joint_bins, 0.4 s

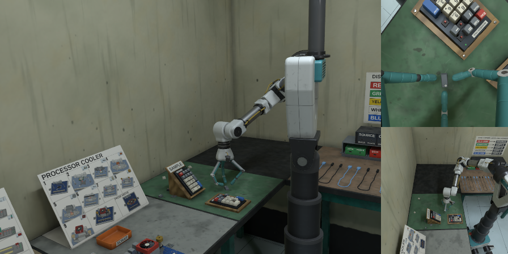R joints 49 60 -90 117 58 -67 62, 395 -253 5, -5 7 -100, 100 1 -5, 40, tips 0 -26 167, 22 13 167, -23 13 168. Torso joints 504. Base. Camera -156 1266 724, 42 -88 -24, -91 -42 -6

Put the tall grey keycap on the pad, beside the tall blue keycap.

124 129 142 114 167 134 201 58 128 128 128 128 128 128 128 128 128 128 128 128 128
